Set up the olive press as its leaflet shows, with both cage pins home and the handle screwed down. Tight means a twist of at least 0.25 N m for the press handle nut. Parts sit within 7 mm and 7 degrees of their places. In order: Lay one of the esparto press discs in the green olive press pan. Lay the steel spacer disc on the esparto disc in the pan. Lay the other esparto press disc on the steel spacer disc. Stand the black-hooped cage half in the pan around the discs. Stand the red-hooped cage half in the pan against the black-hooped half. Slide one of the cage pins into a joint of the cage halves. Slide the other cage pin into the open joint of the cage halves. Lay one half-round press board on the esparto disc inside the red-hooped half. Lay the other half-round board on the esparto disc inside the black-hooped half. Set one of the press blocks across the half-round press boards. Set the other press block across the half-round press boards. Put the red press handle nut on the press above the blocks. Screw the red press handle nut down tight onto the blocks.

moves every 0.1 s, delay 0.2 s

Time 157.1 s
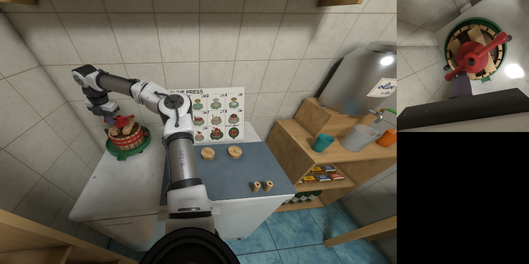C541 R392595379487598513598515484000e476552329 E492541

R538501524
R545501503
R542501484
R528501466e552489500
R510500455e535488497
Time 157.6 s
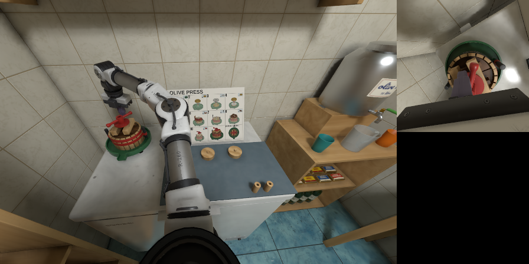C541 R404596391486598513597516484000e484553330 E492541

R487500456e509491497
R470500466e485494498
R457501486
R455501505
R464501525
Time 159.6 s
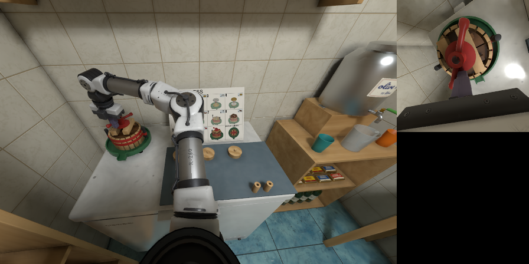C541 R399597372487598514598515484000e490549329 E492541

hold
R496500502
R493500503
R491500504
R491500504
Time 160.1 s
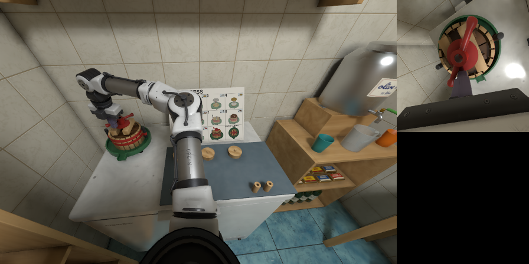C541 R399597372487598513598515484000e489549329 E492541

R492500505
R492500506
R493500508
R493500508
R494500508
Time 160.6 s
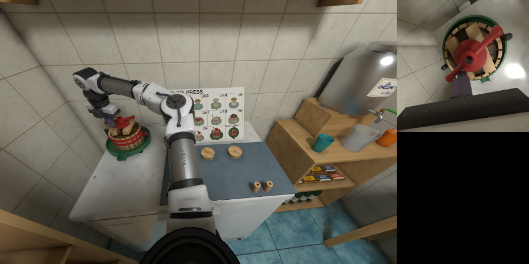C541 R394597375487598513598515484000e483551329 E492541

R495500508
R496500506
hold
hold
hold
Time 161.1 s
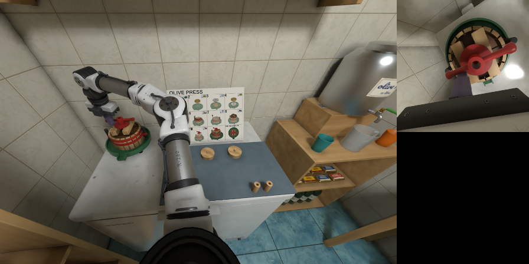C541 R392597378488598513598514484000e479552329 E492541

R497500506
R497500508
hold
hold
hold
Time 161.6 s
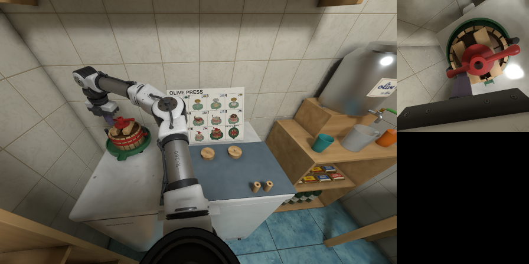C541 R392597378487598512598514484000e478552329 E492541

R502499500
R505496495
R506485494
R505474495501500500540
R510467496500500500540e507481494
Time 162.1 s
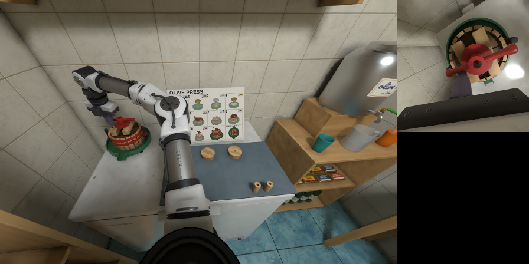C541 R393595377487598513598515484000e481551329 E492541

R519467495500500500540e516486497
R533469493500500500540e531493501
R544474490500500500540e544493501
R550476488500500500540e550488497
R551477487499500500529e549487493
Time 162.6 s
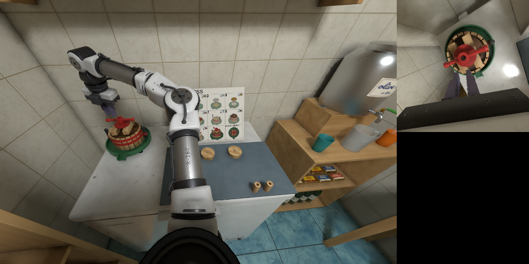C541 R403581374486598514598516484023e488546328 E492541

R549479487e545491492
R544481489e538502495
R535485491e529505497
R526489494e520503497
R514494496
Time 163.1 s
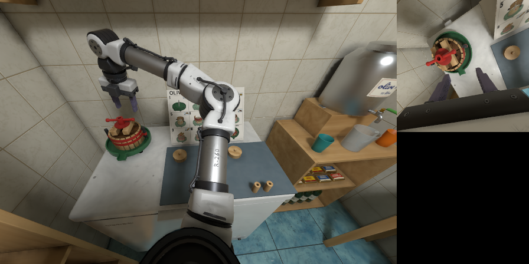C541 R427569368486598514597516484060e511541325 E492541

hold
R500500500
hold
hold
hold
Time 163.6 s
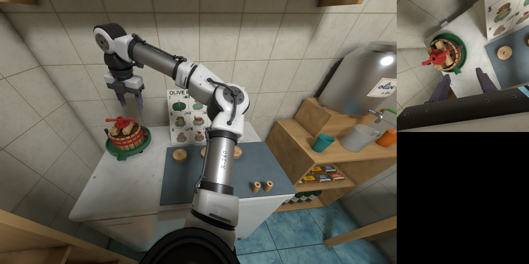C541 R432567367486598513598516484060e517542324 E492541

hold
hold
hold
hold
hold
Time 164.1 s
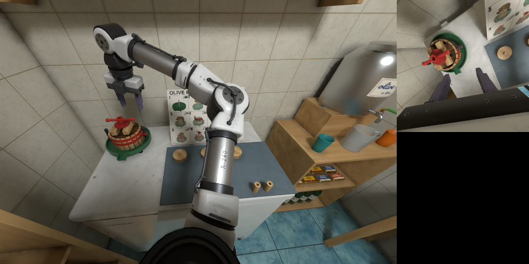C541 R432567367486598513598516484060e517542324 E492541

hold
hold
hold
hold
hold
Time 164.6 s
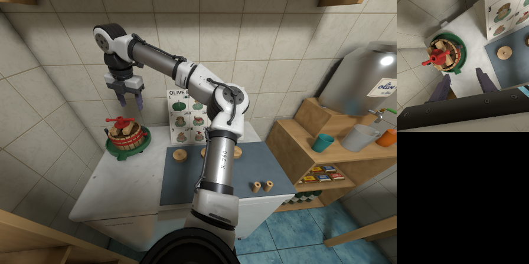C541 R432567367486598513598516484060e517542324 E492541

done
